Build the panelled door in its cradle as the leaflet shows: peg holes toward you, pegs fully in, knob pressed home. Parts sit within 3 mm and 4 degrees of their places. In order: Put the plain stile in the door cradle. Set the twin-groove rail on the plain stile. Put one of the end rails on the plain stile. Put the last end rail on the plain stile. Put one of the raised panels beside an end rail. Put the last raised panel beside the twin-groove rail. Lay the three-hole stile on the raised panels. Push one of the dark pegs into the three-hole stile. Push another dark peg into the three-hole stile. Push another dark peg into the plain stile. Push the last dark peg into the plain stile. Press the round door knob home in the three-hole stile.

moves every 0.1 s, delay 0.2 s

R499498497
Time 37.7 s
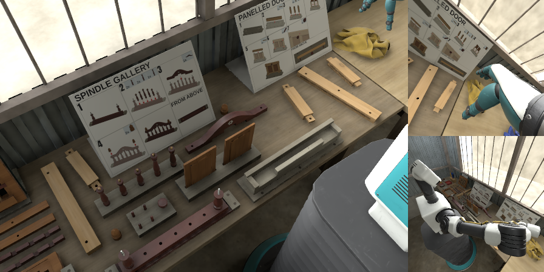C555 R646692514500600500447500585096t515488623i521606624m504606625r487607622l472604602e683597431

hold
Ri501500500r500489501l500498501
Ri502500500m501500500r500458494l502476507
Rm502500500r502436467l506446496
Rm502500500r503448447l507438468
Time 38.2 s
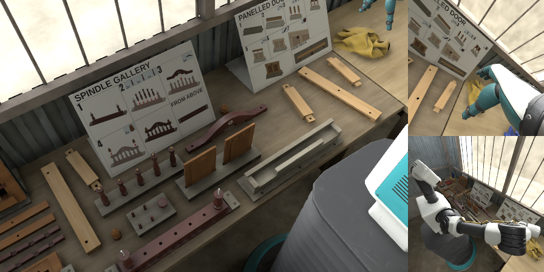C555 R646692514500600500447500585096t515488623i522605624m504606625r487592623l472599605e683597431

Ri501500500r502476454l504461454
Rr501496475l502487462
Rr500500493l500501485
Rl501500495
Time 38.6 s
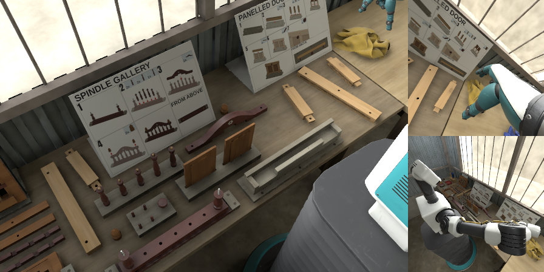C555 R646692514500600500447500585096t515488623i524605624m506606625r490540570l478539566e683597431

Rr500500498 B500503504
B499511514
Rl500500498 B499522528
R495497494 B498533542
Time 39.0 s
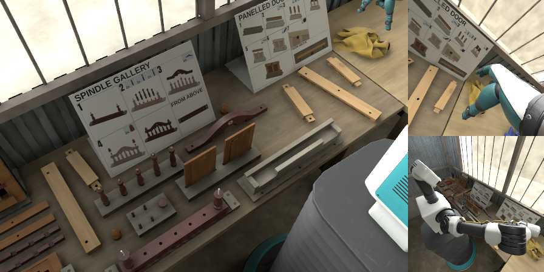C555 R643692514499600500446500584096t515488623i524605624m506606625r490540566l479539561e680597432

Rl500500499 B497542553
B495550562
B495554569
R503499493 B494558574
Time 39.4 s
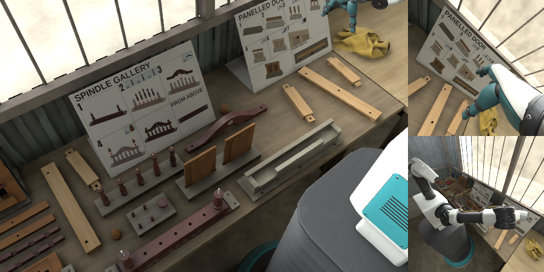C555 R601692507500600500434500575096t515488623i524605624m506606625r490540566l479539559e651597431

B494558574
R502499495 B494556571
R502499497 B494553568
B495546560
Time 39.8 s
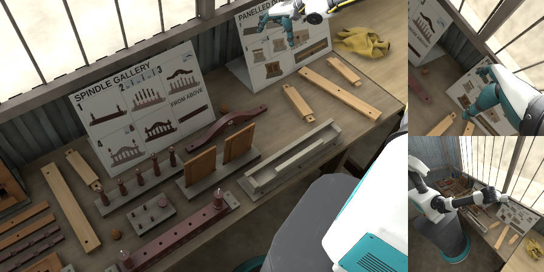C555 R546692484500600500419500559096t515488623i524605624m506606625r490540566l479539559e612597422

B497539550
B498530538
B499519524
B500508511
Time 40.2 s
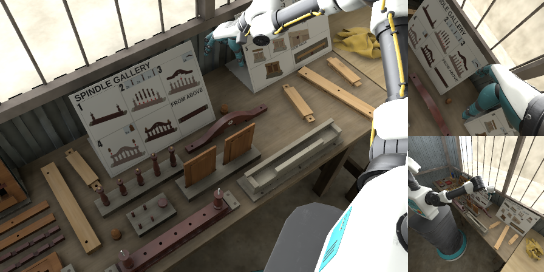C555 R511692462500600500411500546096t515488623i524605624m506606625r490540566l479539559e586598411

B503506509
B507513519
B513524533
B518535546
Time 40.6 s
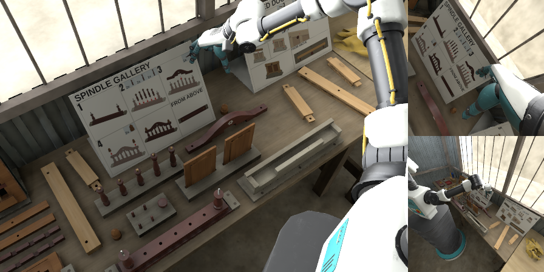C555 R502693458499600499409500542096t515488623i524605624m506606625r490540566l479539559e577598408

B521543557
B523549566
B525553571
B526555574
